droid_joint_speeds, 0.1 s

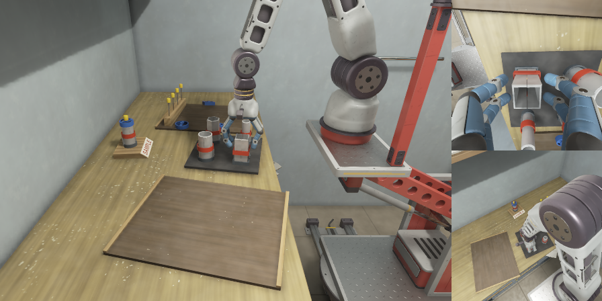R joints -6 21 141 1 19 14, 612 35 88, 0 1 -100, 99 -16 0, 59, tips 19 -38 146, 18 37 146, -18 37 146, -18 -37 147. Torso joints 441. Base. Camera 672 915 531, -1 -88 -48, -100 0 1

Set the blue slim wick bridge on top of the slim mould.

[0.15, -0.34, -0.12, -0.01, 0.46, -0.13, 0.48, 0.000, 0.000, 0.000, 0.000, 0.000, 0.000, 0.000, 0.000, 0.000, 0.000, 0.000, 0.000, 0.000, 0.000, 0.000, 0.00]
